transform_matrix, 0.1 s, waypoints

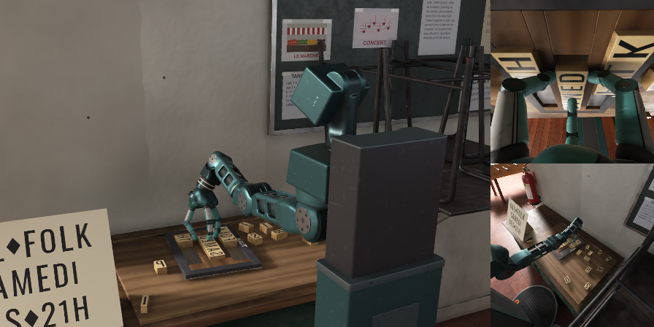R 636 58 54, -35 5 -93, -58 -80 18, 55, tips 0 -38 152, 31 18 152, -29 17 151. Base. Camera -847 669 765, 86 -43 -28, -45 -89 1
matrix: 0.738 -0.576 -0.352 0.636 -0.600 -0.798 0.047 0.058 -0.308 0.176 -0.935 0.054; gripper: 0.055; thumb: 0.000 -0.038 0.152; index: 0.031 0.018 0.152; middle: -0.029 0.017 0.151
base: 0.000 0.000 0.000

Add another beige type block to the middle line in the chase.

matrix: 0.738 -0.575 -0.353 0.636 -0.597 -0.800 0.055 0.058 -0.314 0.170 -0.934 0.063; gripper: 0.056; thumb: 0.000 -0.039 0.153; index: 0.032 0.019 0.152
